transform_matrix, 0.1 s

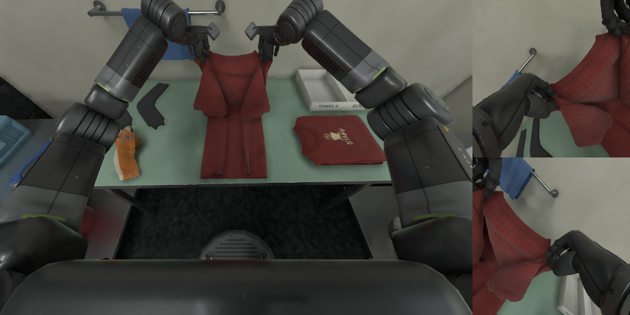R 680 -98 301, 29 1 -96, 93 23 29, 0, tips 17 46 121, 21 58 125, 4 56 125, -13 52 122, -28 53 109. L 682 118 301, 29 1 -96, -93 23 -28, 0, tips 19 -44 122, 24 -58 126, 4 -57 125, -13 -50 122, -28 -52 109. Base. Head 0 54. Camera 84 0 577, 55 0 -83, 0 -100 0
right matrix: -0.219 0.930 0.294 0.680 0.974 0.226 0.009 -0.098 -0.058 0.289 -0.956 0.301; gripper: 0.000; thumb: 0.017 0.046 0.121; index: 0.021 0.058 0.125; middle: 0.004 0.056 0.125; ring: -0.013 0.052 0.122; little: -0.028 0.053 0.109
left matrix: -0.222 -0.931 0.289 0.682 -0.972 0.234 0.006 0.118 -0.074 -0.280 -0.957 0.301; gripper: 0.000; thumb: 0.019 -0.044 0.122; index: 0.024 -0.058 0.126; middle: 0.004 -0.057 0.125; ring: -0.013 -0.050 0.122; little: -0.028 -0.052 0.109
base: 0.000 0.000 0.000
head: 0.000 0.949

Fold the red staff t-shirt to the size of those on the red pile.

right matrix: -0.218 0.930 0.295 0.679 0.974 0.225 0.009 -0.099 -0.058 0.289 -0.956 0.300; thumb: 0.018 0.065 0.112; index: 0.020 0.041 0.118; middle: 0.004 0.049 0.122
left matrix: -0.221 -0.931 0.289 0.680 -0.972 0.233 0.007 0.118 -0.074 -0.280 -0.957 0.299; thumb: 0.019 -0.065 0.111; index: 0.020 -0.040 0.119; middle: 0.004 -0.048 0.121
